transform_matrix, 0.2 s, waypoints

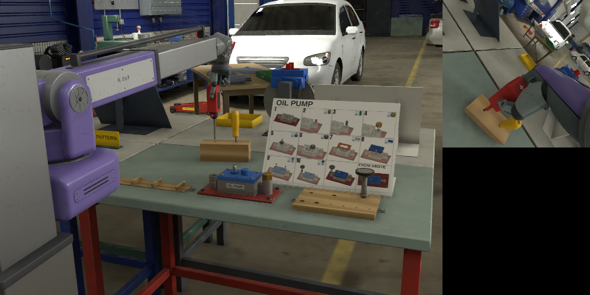R 955 -44 258, 3 2 -100, 93 38 3, 31, tips 36 21 121, 20 70 123, 6 64 121, -8 29 64, -17 31 56. Base. Camera -799 -708 563, 90 34 -27, 34 -94 -3
matrix: -0.378 0.925 0.027 0.955 0.926 0.377 0.024 -0.044 0.012 0.034 -0.999 0.258; gripper: 0.031; thumb: 0.036 0.021 0.121; index: 0.020 0.070 0.123; middle: 0.006 0.064 0.121; ring: -0.008 0.029 0.064; little: -0.017 0.031 0.056
base: 0.000 0.000 0.000

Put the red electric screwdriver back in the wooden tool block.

matrix: -0.374 0.927 0.027 0.955 0.927 0.374 0.025 -0.044 0.013 0.034 -0.999 0.254; gripper: 0.015; thumb: 0.027 0.059 0.106; index: 0.020 0.049 0.117; middle: 0.006 0.051 0.115; ring: -0.008 0.028 0.064; little: -0.016 0.031 0.057
